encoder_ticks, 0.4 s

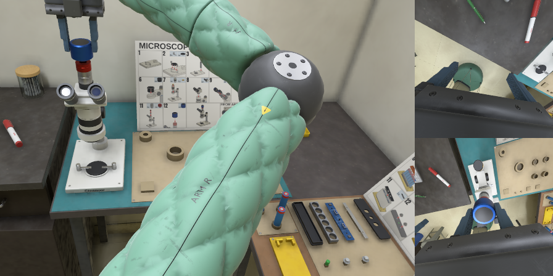R joints 109 30 -87 87 105 -102 46, 826 -78 377, 2 1 -100, 23 -97 -1, 47. L joints 91 53 -71 117 -81 106 -85, 671 238 254, 0 0 -100, 50 -87 0, 110. Torso joints 558. Camera 117 -381 680, 81 0 -59, 7 -99 10
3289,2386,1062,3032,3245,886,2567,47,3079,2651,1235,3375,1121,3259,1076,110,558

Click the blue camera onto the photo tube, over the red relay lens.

3287,2387,1063,3033,3244,888,2566,37,3079,2652,1235,3375,1121,3259,1076,110,558
